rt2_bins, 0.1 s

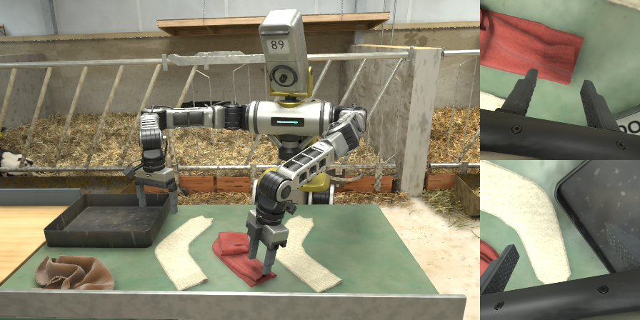R 481 -332 937, 0 0 -100, -19 -98 0, 110. L 603 10 875, 4 -19 -98, 69 72 -11, 55. Base. Camera 1376 198 1406, -91 -27 -31, -28 96 -3

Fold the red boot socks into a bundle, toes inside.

0 128 128 128 128 128 128 0 128 128 120 128 128 128 128 128 128 128
